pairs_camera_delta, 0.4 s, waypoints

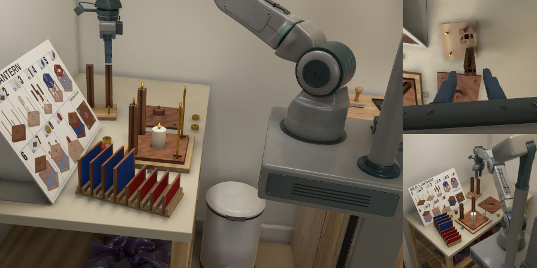R -298 -248 1425, -8 89 44, -16 -45 88, 43. Base. Camera 619, 8 -89 -44

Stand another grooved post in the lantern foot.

position x=-4 y=+39 z=+19 rotation rx=+0.1 ry=+0.0 rz=+0.1 | base forward=+0 left=+0 turn_left=+0.0
